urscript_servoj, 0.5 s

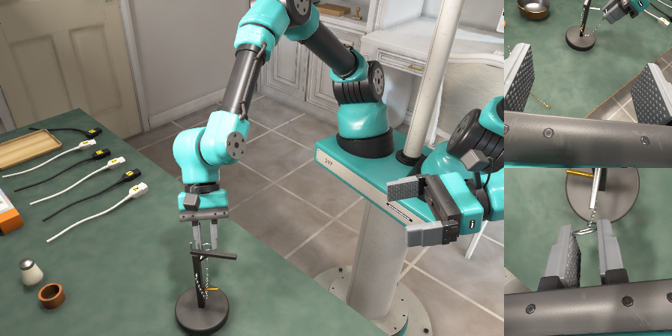R joints -23 52 84 9 27 129, 710 72 135, 24 50 -83, 90 -43 0, 19. L joints 29 6 128 95 50 36, 471 323 288, 82 -53 -22, -54 -84 3, 94. Camera 947 605 728, -44 -68 -58, -84 55 0
servoj([-0.4097, 0.9027, 1.4645, 0.1648, 0.4795, 2.2450]) # right
rq_move(202) # right
servoj([0.5073, 0.0971, 2.2257, 1.6557, 0.8742, 0.6236]) # left
rq_move(0) # left

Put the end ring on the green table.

servoj([-0.4580, 0.9098, 1.6901, -0.0410, 0.3222, 2.4728]) # right
rq_move(205) # right
